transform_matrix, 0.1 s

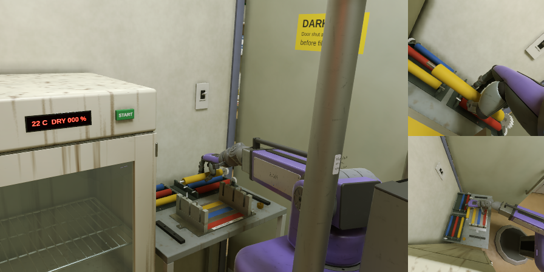R 751 -63 117, 39 7 -92, 90 17 39, 22, tips 15 27 122, 24 64 123, 6 65 123, -8 28 65, -17 31 57. Base. Camera -418 602 652, 84 -47 -26, -48 -88 5
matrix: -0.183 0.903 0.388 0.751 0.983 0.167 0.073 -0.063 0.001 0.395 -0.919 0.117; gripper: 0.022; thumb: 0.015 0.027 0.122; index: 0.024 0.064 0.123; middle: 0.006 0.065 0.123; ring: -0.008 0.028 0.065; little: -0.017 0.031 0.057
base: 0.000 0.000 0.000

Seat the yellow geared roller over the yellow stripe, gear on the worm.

matrix: -0.185 0.908 0.376 0.706 0.983 0.169 0.074 -0.045 0.004 0.383 -0.924 0.123; gripper: 0.008; thumb: 0.018 0.049 0.114; index: 0.022 0.052 0.120; middle: 0.006 0.056 0.119; ring: -0.008 0.029 0.063; little: -0.016 0.031 0.057
